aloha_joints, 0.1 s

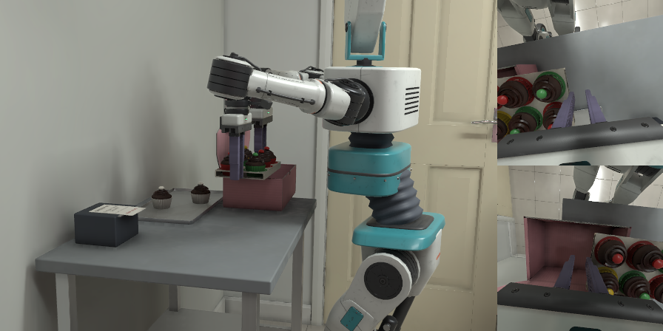R joints 96 17 -88 102 -84 94 -107, 399 -21 130, 1 -1 -100, -20 98 -1, 27. L joints 111 59 -103 129 -78 89 -100, 343 233 131, -1 2 -100, -21 98 2, 27. Torso joints 333. Base. Camera -401 1574 418, 46 -87 -17, -88 -47 1
[1.945, 1.036, -1.792, 2.249, -1.360, 1.558, -1.742, 0.21, 1.681, 0.303, -1.529, 1.775, -1.460, 1.635, -1.869, 0.21, 0.333, 0.000, 0.000, 0.000]

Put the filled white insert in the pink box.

[1.927, 0.860, -1.768, 2.195, -1.344, 1.498, -1.619, 0.22, 1.673, 0.440, -1.516, 1.822, -1.459, 1.636, -1.975, 0.22, 0.332, 0.000, 0.000, 0.000]
